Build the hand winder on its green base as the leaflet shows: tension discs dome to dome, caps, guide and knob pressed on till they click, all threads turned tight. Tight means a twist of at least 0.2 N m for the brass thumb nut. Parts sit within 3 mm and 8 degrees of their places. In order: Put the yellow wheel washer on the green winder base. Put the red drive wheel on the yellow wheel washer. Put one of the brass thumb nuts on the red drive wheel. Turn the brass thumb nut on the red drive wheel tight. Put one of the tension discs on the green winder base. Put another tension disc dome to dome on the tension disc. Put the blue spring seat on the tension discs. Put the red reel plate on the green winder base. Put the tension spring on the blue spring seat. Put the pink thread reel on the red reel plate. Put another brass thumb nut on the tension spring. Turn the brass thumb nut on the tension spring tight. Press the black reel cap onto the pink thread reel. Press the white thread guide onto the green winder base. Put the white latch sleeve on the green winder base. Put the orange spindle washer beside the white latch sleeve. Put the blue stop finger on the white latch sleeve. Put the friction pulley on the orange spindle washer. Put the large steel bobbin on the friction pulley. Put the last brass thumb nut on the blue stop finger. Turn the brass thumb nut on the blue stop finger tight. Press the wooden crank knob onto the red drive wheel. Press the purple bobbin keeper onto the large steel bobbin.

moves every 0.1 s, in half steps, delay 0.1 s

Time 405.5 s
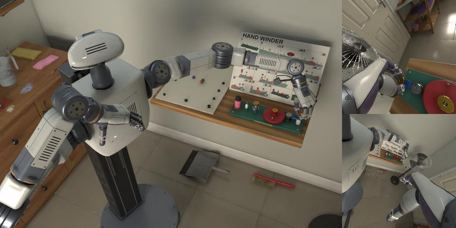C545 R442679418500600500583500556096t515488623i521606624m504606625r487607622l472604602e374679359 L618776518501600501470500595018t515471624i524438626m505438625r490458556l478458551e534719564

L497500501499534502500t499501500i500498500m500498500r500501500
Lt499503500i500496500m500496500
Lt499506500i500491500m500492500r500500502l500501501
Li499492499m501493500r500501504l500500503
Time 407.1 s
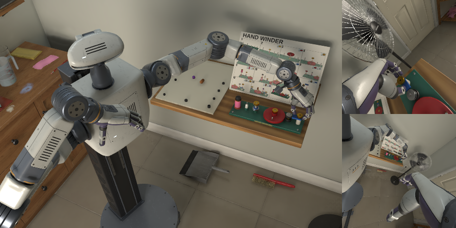C545 R442679418500600500583500556096t515488623i521606624m504606625r487607622l472604602e374679359 L618776518500600501419499559031t514476624i524430626m506430626r490460566l479461559e530711572

L500500500498424499500
L501500498500422500500
L501500498500416500500
L503500499500402500500
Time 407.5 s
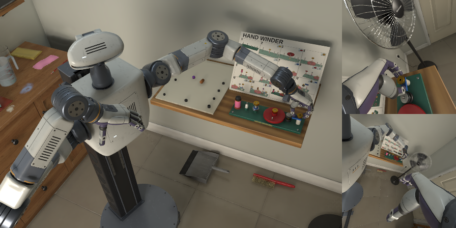C545 R442679418500600500583500556096t515488623i521606624m504606625r487607622l472604602e374679359 L618776519500600500401500512031t514476624i524430626m506430626r490460566l479461559e529710572

L502500501501390498500
L502500501501382498500e538564425
L500500500500382500500
L501500498499384502500
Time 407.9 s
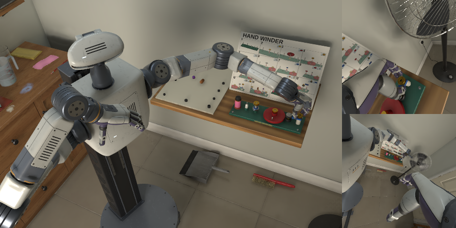C545 R442679418500600500583500556096t515488623i521606624m504606625r487607622l472604602e374679359 L618776519501600499418501442031t514476624i524430626m506430626r490460566l479461559e534720563

L499502497501384503500
L498502499501384503500
L496502498501390503500t501495500i500506500m500506500
L496502498501404503500
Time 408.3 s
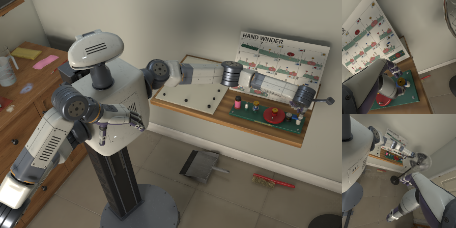C545 R442679418500600500583500556096t515488623i521606624m504606625r487607622l472604602e374679359 L619776519501600499482500402031t514476624i524430626m506430626r490460566l479461559e542729541

L496502496501432503500t500495500i500506500m500506500
L496502498501472503500t500501500i500506500m500506500
L497502501502514501500i500506500m500506500e499500520
L499502502500554500500t500497499i500502499m500502499
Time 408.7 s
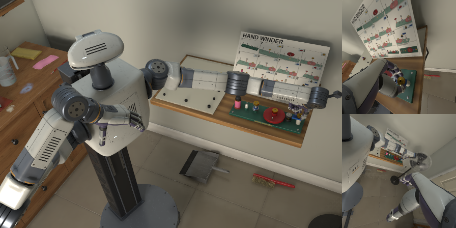C545 R442679418500600500583500556096t515488623i521606624m504606625r487607622l472604602e374679359 L618776518500600500519500402021t515474625i524437626m506437626r490460566l479461559e545727523

L500500500500580500500t501490498i499503498m500503498r500499499l500500499
L499500497499598502500t501484497i499505498m500504497r500500497l501500497
L500500500500608500500t501484496i499507498m500506497
L500500500500614500500i499508498m500507497r500500497l501499497
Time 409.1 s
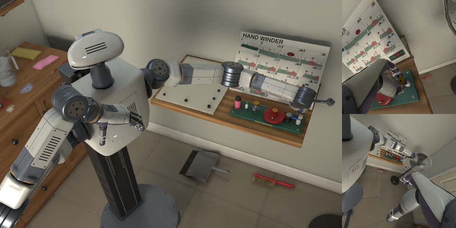C545 R442679418500600500583500556096t515488623i521606624m504606625r487607622l472604602e374679359 L618776518500600500456501410018t515471624i524438626m506438625r490460564l479461557e540728546

L499500502500616500500i499509497r500500497l501500497
L500500500499616502500r500500497l500500498
L500498500499614502500i498509497r500500497l500500498
L498498499497610501500
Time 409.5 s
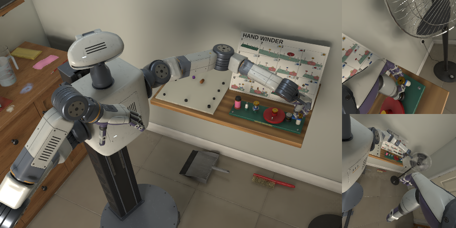C545 R442679418500600500583500556096t515488623i521606624m504606625r487607622l472604602e374679359 L618776519500600501409500459018t516471624i525438625m506438625r490460561l479461555e535721562

L498500499497604501500t500487496r500499497l500499498
L498500499497596501500
L497498501498584499500
L499498502498576499500m500509497r500499499l500499499
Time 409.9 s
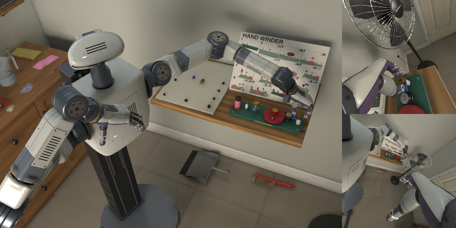C545 R442679418500600500583500556096t515488623i521606624m504606625r487607622l472604602e374679359 L618776518499600501404499526018t515470624i524437626m506437625r490459558l479460552e529711572

L499500502500572500500
L500500500500572500500
L500498500497574501500t501488497r499499499l500499499
L499498502497578501500e523536464
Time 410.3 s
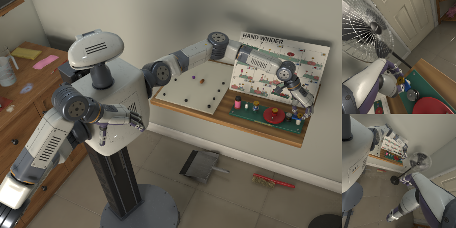C545 R442679418500600500583500556096t515488623i521606624m504606625r487607622l472604602e374679359 L618776518500600501427499569018t514470624i524437626m507437626r490459557l478459552e530711572

L501498503499586502500
L501498503500594500500t501489497i499508498m499508497r500499499
L497500501499576502500t500496499i499503499m500503499
L497500501499548502500t499501500i500499500m500499500r500500501
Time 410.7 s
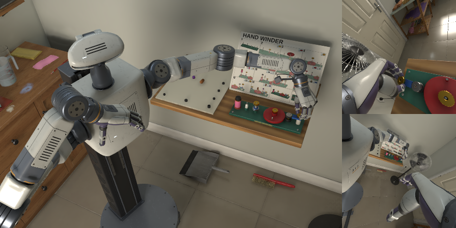C545 R442679418500600500583500556096t515488623i521606624m504606625r487607622l472604602e374679359 L618776518501600500483500598018t515471624i524437626m506438626r490457556l478458551e538722556

L497500501t499503500i500497500m501497500r500501501
L497500501500506500500t500504500i500495500m500495500
L498500499500502500500t500506500i500494500m500493500r500500502l500500502
Lt500503500m500494499r500503503l501502505
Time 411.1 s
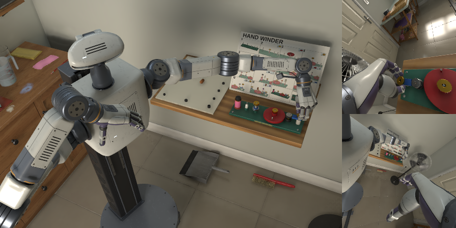C545 R442679418500600500583500556096t515488623i521606624m504606625r487607622l472604602e374679359 L618776519500600500491500600026t514474624i524433626m507433626r490458557l478458551e540722552

L501500498i500498500m500497499r500501506l501503505
L502500501502486501500m500500499r500501504l501502505
L501500503502456501500t501500500m500501500r500500503l500500503
L501498503500428500500r500500502l500500502
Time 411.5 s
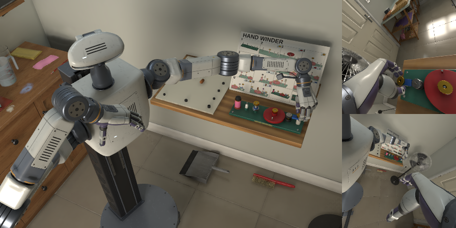C545 R442679418500600500583500556096t515488623i521606624m504606625r487607622l472604602e374679359 L618776518500600501486499599032t514477624i524430626m506429625r490460562l479461557e539722553

L497498501498414499500r500500502l500500502
L497496496499412497500r500500502
L497500496499418497500r500500502
L499500497498422499500
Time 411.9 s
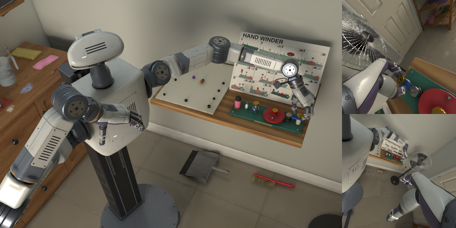C545 R442679418500600500583500556096t515488623i521606624m504606625r487607622l472604602e374679359 L618776519500600501435499576032t515477624i524430626m506430625r490460565l478461559e531715569

L501500498498426499500
L501500498498426499500
L500500500498424499500
L500500500498420499500
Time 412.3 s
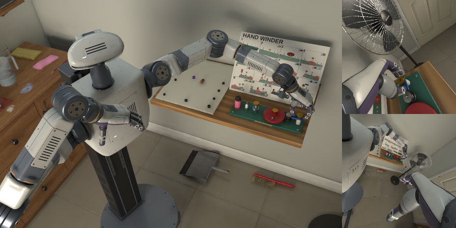C545 R442679418500600500583500556096t515488623i521606624m504606625r487607622l472604602e374679359 L618777519500600501406500535032t515477624i524430626m506430625r490460566l478461559e529710573

L503498499500412500500
L503500499500400500500
L503500499500390500500e535554439
L500500500501386498500
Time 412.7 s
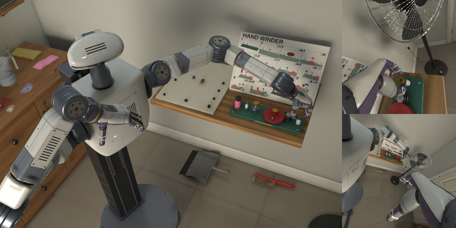C545 R442679418500600500583500556096t515488623i521606624m504606625r487607622l472604602e374679359 L618776519500600499403500475032t515477624i524430626m506430625r490460566l478461559e531715569

L501498498503384499500
L500502500502384501500t500499500i500502500m500501500
L499502497501394503500t500495500i500506500m500505500
L496502498501410503500i500506500
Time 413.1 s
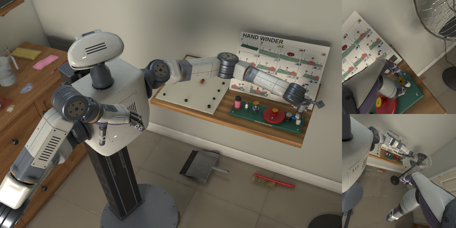C545 R442679418500600500583500556096t515488623i521606624m504606625r487607622l472604602e374679359 L619776519501600500448500414030t515476624i524431626m506430625r490460566l478461559e539726553

L496502498501444503500t500496500i500506500m500505500
L496502500501484503500t500501500i500506500m500505500
L499502502500532500500m500505500
L499502502500576500500t500501500i499501499m500505500
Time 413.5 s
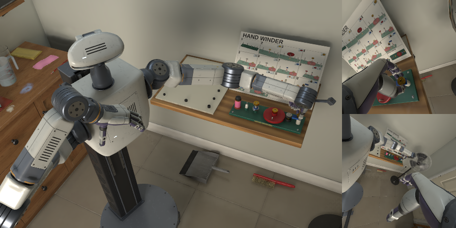C545 R442679418500600500583500556096t515488623i521606624m504606625r487607622l472604602e374679359 L618776519501600500471500404021t515474624i525438626m506437625r490460566l478461559e542729542

L500502500500604500500t500496499i499504498m500501499e466464611
L498500499499616502500t500490498i499506498m500502499r500499498l500500499
L499500497499616502500t500488497i499508498m500502498r500500497l501500497
L499498497499616502500t500488497m500504498
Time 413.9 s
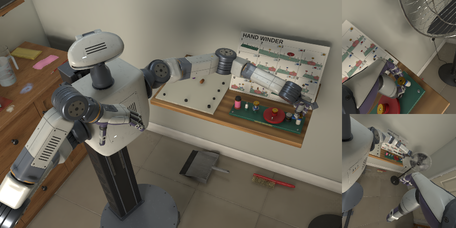C545 R442679418500600500583500556096t515488623i521606624m504606625r487607622l472604602e374679359 L618777519500600500420500441019t515473624i524438626m506439625r490460565l478460559e537723557

L499498497500610500500t501488497i498510497r500500497
L498498499498604499500t501487497m499506498r500500497l501500498
L496500498497596501500i498511497l500500498
L498498499497586501500r500500497l500500498
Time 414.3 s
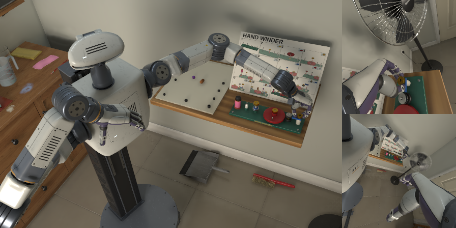C545 R442679418500600500583500556096t515488623i521606624m504606625r487607622l472604602e374679359 L618777519500600501400500510018t515471624i524437626m506438625r490460561l479460556e530712571

L498498499498578499500t502489497l500500498
L499498502498574499500
L499498502500574500500r500499498l500499498
L498498499499576502500
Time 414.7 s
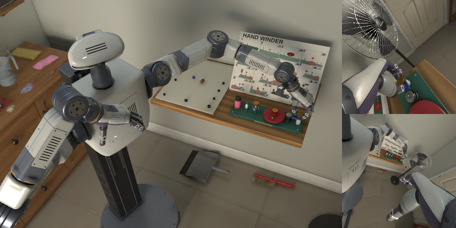C545 R442679418500600500583500556096t515488623i521606624m504606625r487607622l472604602e374679359 L618776519501600501419500559018t515471624i524437626m505438625r490460559l479460553e529710573

L498498499499580502500
L499500502499586502500r499499499l500499499
L499500502499592502500t501490498i498509497m500506498
L497500501500574500500t500496499i499504499m500502499r500499500
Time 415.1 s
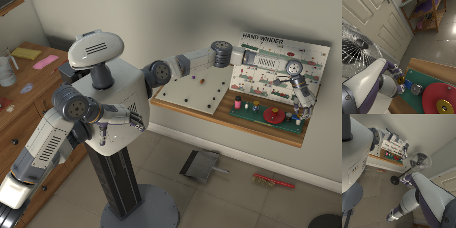C545 R442679418500600500583500556096t515488623i521606624m504606625r487607622l472604602e374679359 L619776518500600500463500593018t515471624i524437626m505438625r490459557l478459552e533719565

L497500501500548500500t500501500i500499500m500499500r501501501l500501501
L497498501500522500500t500502500i500497500m500497500
Lt500504500i500495500m500495500
Lt500506500i500492499m500493500r500500502l501501502
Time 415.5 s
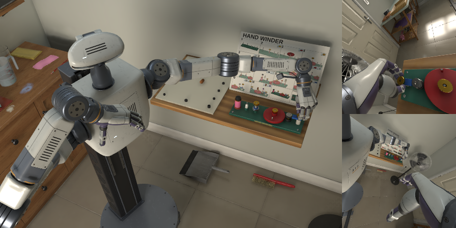C545 R442679418500600500583500556096t515488623i521606624m504606625r487607622l472604602e374679359 L618776518501600500492500600023t515473624i524435626m505436625r491460558l478460552e540723552

Lt500503500i500495499m501494500r499501502l501502503
Lm501497500r499499505l501501505
L502502501502488501500i500501500r500500504
L501500503502456501500m500501500r500501503e472484564
